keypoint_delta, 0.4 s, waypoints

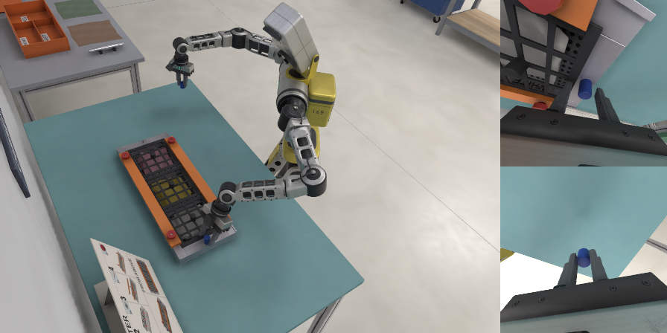R -230 1149 1610, 0 100 0, -93 0 36, 23. L -42 1206 763, -31 91 -29, 68 0 -73, 44. Base. Camera 1267, 7 73 68, 100 -9 0

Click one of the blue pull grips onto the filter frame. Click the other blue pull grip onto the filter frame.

R500500500488500505513500495 L502491501 B500500500
